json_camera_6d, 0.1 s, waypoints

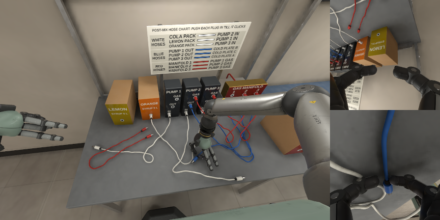R 183 255 752, -12 88 47, 65 42 -63, 16, tips 0 -18 130, 23 103 129, 0 15 130, -23 100 132. L -441 42 505, 31 6 95, -88 -35 31, 25, tips 0 22 129, 23 -103 129, 0 -21 130, -23 -102 129. Base. Camera 738, 0 -67 -75
{"right": {"position": [0.183, 0.255, 0.752], "rotation": [0.749, -0.228, 0.623, 0.652, 0.425, -0.628], "gripper": 0.016, "thumb": [0.000, -0.018, 0.130], "index": [0.023, 0.103, 0.129], "middle": [0.000, 0.015, 0.130], "ring": [-0.023, 0.100, 0.132]}, "left": {"position": [-0.441, 0.042, 0.505], "rotation": [-0.349, 0.935, 0.057, -0.884, -0.349, 0.310], "gripper": 0.025, "thumb": [0.000, 0.022, 0.129], "index": [0.023, -0.103, 0.129], "middle": [0.000, -0.021, 0.130], "ring": [-0.023, -0.102, 0.129]}, "base": [0.000, 0.000, 0.000]}

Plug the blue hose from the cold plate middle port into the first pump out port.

{"right": {"position": [0.179, 0.263, 0.748], "rotation": [0.746, -0.231, 0.624, 0.657, 0.405, -0.636], "gripper": 0.005, "thumb": [0.000, -0.012, 0.129], "index": [0.023, 0.103, 0.129], "middle": [0.000, 0.010, 0.130], "ring": [-0.023, 0.104, 0.128]}, "left": {"position": [-0.442, 0.043, 0.505], "rotation": [-0.344, 0.938, 0.050, -0.885, -0.341, 0.316], "gripper": 0.025, "thumb": [0.000, 0.022, 0.129], "index": [0.023, -0.103, 0.129], "middle": [0.000, -0.021, 0.130], "ring": [-0.023, -0.102, 0.129]}, "base": [0.000, 0.000, 0.000]}
